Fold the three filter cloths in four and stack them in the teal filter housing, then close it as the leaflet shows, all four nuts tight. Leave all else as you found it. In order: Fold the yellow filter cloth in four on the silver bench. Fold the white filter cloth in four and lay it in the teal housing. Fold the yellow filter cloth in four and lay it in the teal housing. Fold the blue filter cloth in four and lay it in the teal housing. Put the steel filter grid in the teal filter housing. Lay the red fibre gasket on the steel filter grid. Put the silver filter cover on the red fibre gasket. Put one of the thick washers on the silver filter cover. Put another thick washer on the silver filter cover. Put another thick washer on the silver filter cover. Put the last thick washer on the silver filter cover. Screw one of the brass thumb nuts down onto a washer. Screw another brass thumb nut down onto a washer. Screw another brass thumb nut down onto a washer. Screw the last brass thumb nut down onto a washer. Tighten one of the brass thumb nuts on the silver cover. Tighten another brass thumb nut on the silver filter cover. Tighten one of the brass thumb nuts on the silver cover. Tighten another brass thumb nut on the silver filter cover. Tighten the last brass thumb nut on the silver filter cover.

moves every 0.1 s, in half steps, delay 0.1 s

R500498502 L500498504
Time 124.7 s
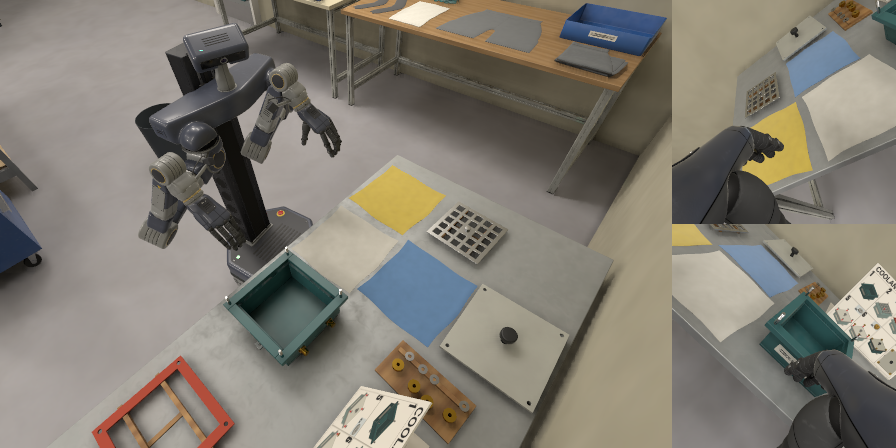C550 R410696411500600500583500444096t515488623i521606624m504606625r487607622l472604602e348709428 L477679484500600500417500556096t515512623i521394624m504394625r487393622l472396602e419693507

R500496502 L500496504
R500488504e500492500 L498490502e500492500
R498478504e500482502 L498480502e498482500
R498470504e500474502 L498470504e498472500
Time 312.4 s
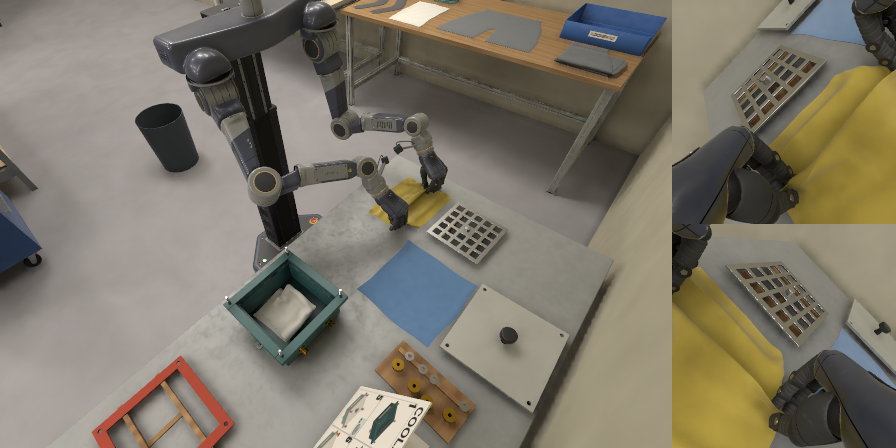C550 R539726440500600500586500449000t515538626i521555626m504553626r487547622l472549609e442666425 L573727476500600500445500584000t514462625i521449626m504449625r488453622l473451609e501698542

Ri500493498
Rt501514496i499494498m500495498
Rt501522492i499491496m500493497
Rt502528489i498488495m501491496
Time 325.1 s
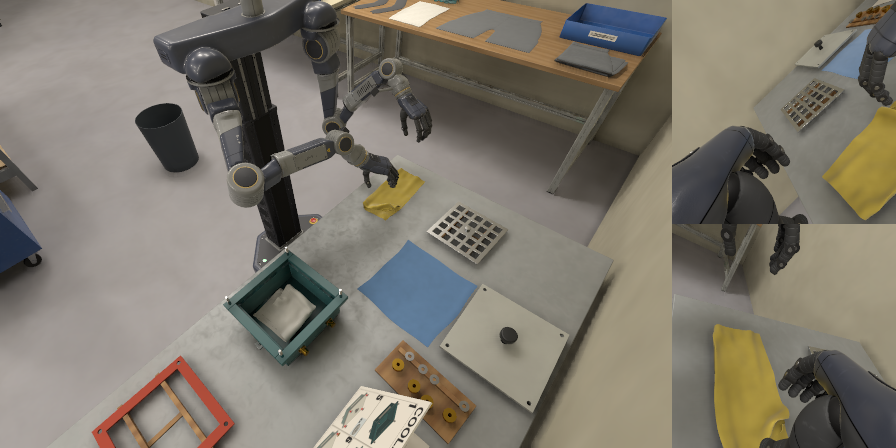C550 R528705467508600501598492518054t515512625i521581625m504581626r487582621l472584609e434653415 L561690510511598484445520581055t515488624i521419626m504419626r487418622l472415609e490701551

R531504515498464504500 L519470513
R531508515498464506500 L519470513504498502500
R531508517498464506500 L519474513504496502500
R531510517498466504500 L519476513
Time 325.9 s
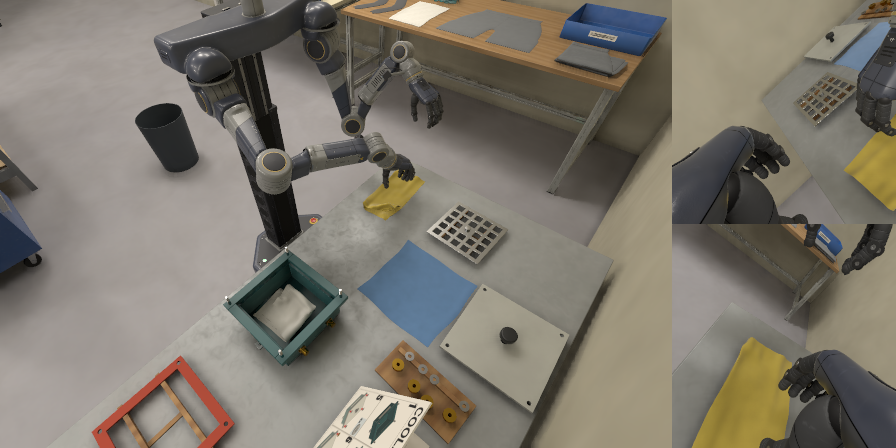C550 R541710474500600500577500564054t515512625i521581625m504581626r487582621l472584609e451650423 L569681516508599488441514580055t515488624i521419626m504419626r487418622l472415609e508696544

R512552508500486500500 L504498508
R506554506500490498500
R502544504500494498500 L500498502
R500524500 L498498502
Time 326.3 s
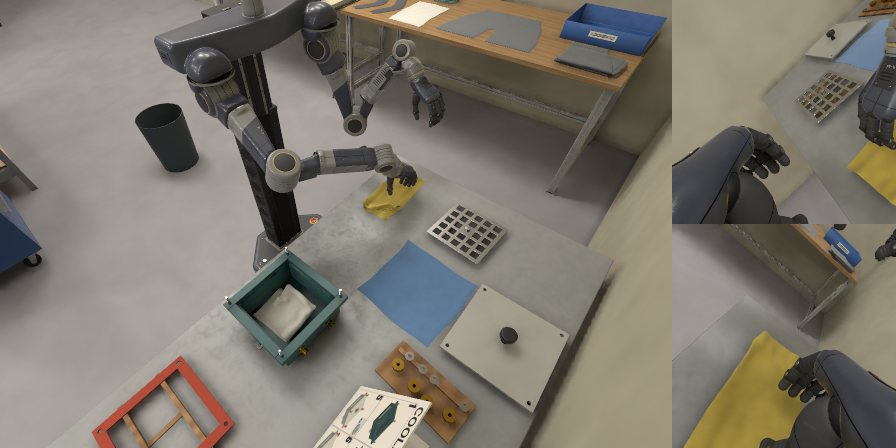C550 R544721475500600500570500572054t515512625i521581625m504581626r487582621l472584609e456655429 L570680517508599489441514580055t515488624i521419626m504419626r487418622l472415609e510695544

hold
hold
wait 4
R498496500
hold
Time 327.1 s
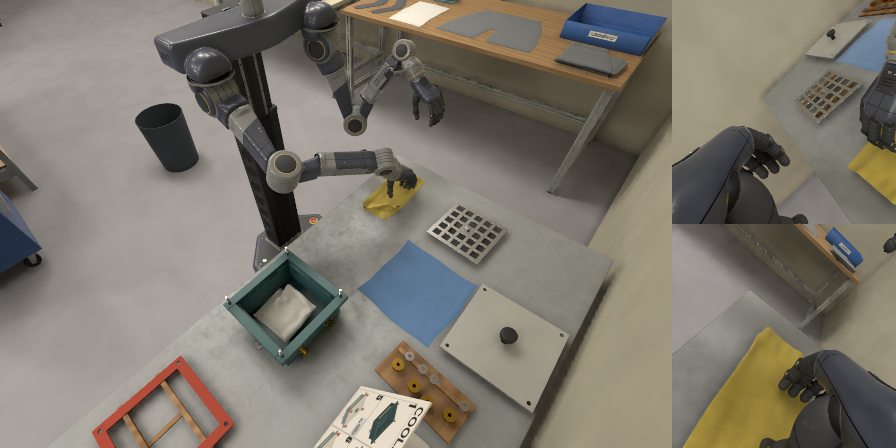C550 R544723475500600500570500572054t515512625i521581625m504581626r487582621l472584609e456657430 L570680517508599489441514580055t515488624i521419626m504419626r487418622l472415609e510695544

hold
hold
R496504500
R496514500
R496522500
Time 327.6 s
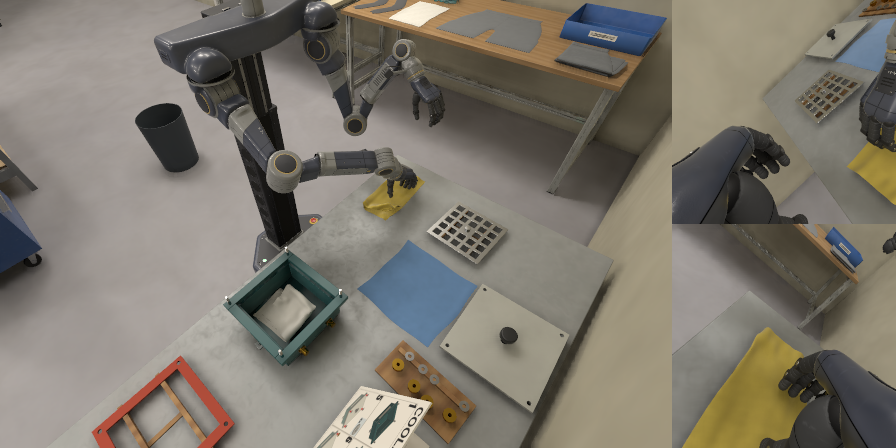C550 R544723475500600500570500572054t515512625i521581625m504581626r487582621l472584609e456657430 L570680517508599489441514580055t515488624i521419626m504419626r487418622l472415609e510695544

R498522502
R498518502
R496516500m500501500
R496514500i500501500
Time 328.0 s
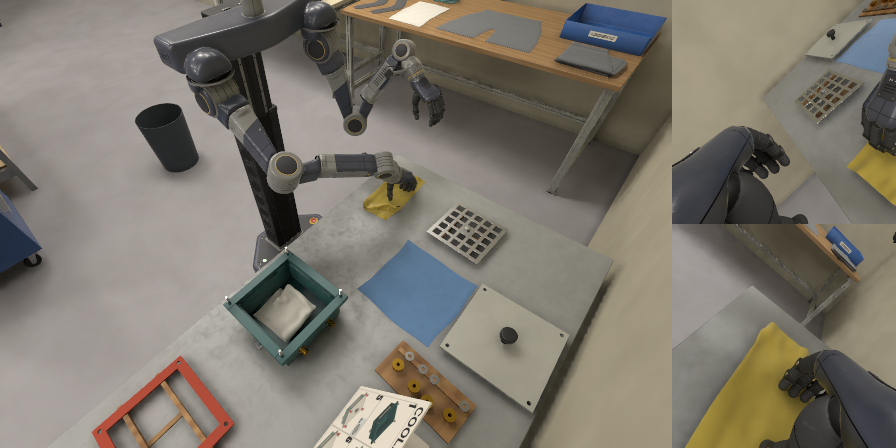C550 R544726475500600501570499572056t515511625i521581625m504581625r487582621l472584609e456659431 L570680517508599489441514580055t515488624i521419626m504419626r487418622l472415609e510695544

R496510500500498500500
Rt500502499m500502500
R496508500
hold
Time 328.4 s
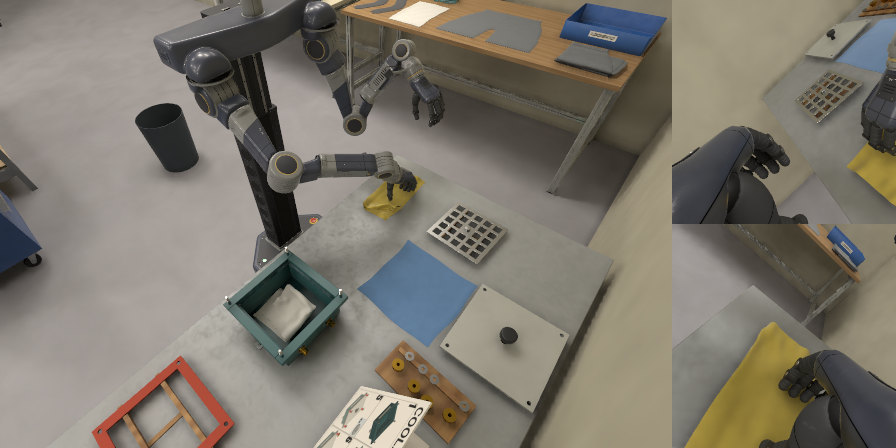C550 R544727475500600500569500572056t515510624i521581625m504581625r487582621l472585609e456659432 L570680517508599489441514580055t515488624i521419626m504419626r487418622l472415609e510695544

Rt500502500
Rm500501501
hold
Rt500502501
Rt500506500i500495500m500496500r500495500l500494500
Rm500495500
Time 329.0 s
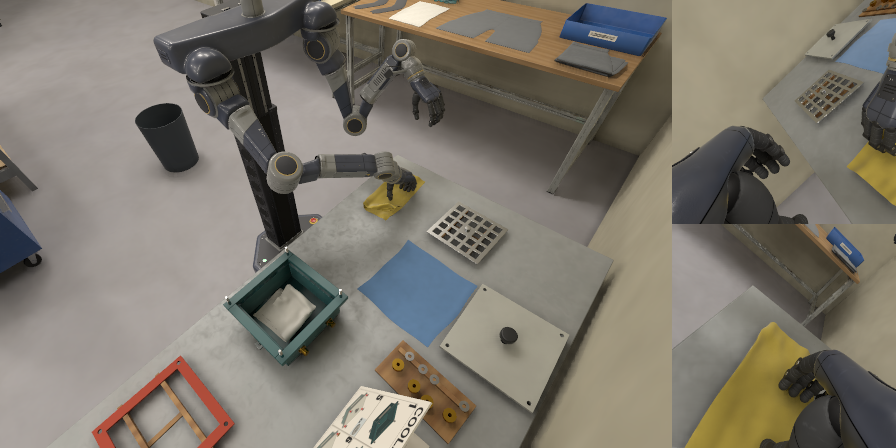C550 R544727475501600500569499572055t515511624i521582625m504582625r487582621l472584609e456659431 L570680517508599489441514580055t515488624i521419626m504419626r487418622l472415609e510695544

Rt500505500i500495500r500495500l500495500
Rt500505500i500495500m500495500r500495500l500494500
Rm500496500r500495500l500494500
Rt500504500i500495500m500496500r500495500l501494500
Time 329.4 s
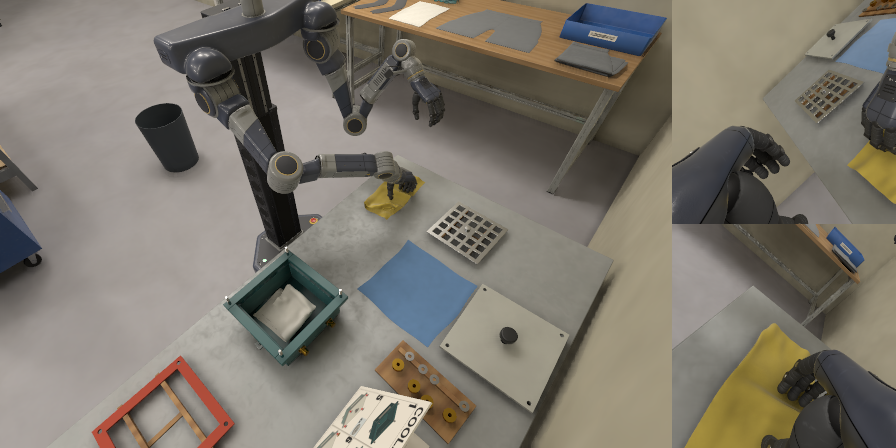C550 R544727475501600500569499572045t515515624i521576625m504576625r487575622l472576609e456659432 L570680517508599489441514580055t515488624i521419626m504419626r487418622l472415609e510695544

Rt500504500i500495500m500496500r500495500l501494500
Rt500504500m500496500r500495500l500495500
Rt500505500i500496500m500496500r500495500l500495500
Ri500496500m500496500r500495500l500495500
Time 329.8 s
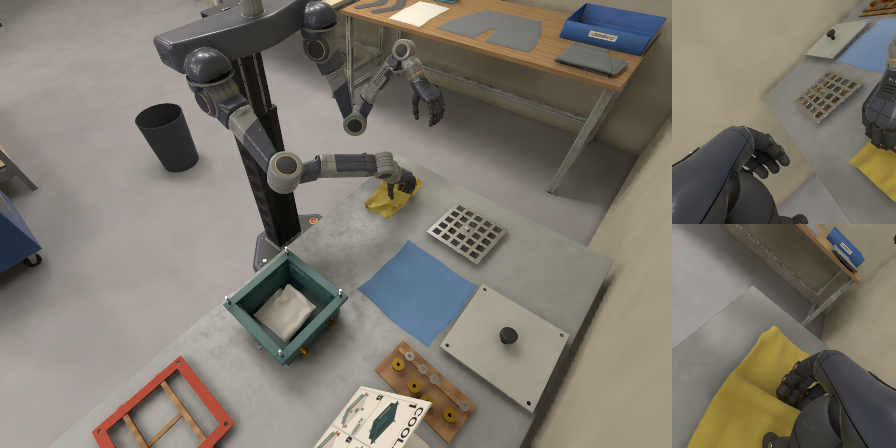C550 R544727475501600500569499572039t515518624i521572625m504571625r487569622l473569609e456659432 L570680517508599489441514580055t515488624i521419626m504419626r487418622l472415609e510695544

Rt501505500i500496500m500496500r500495500l500495500
Rt501505500i500496500m500496500r500495500l500495500
Ri500496500m500496500r500495500l500495500
Rt500505500i500496500m500496500r500495500l500495500
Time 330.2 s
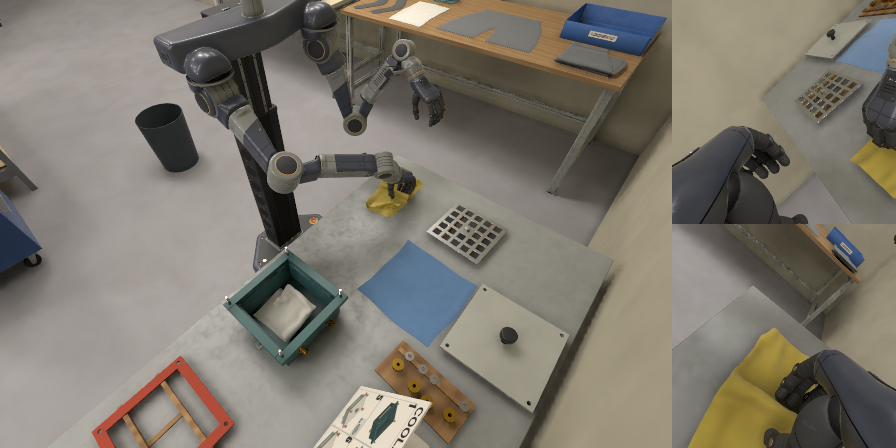C550 R544727475500600500569499572029t515522624i521567625m504566625r487562622l472562609e456659432 L570680517508599489441514580055t515488624i521419626m504419626r487418622l472415609e510695544

Rt500505500i500496500m500496500r500495500l500495500
Rt500505500i500496500m500496500r500495500l500495500
Rt500505500i500496500m500496500r500495500l500495500
Rt500505500i500496500m500496500r500495500l500495500
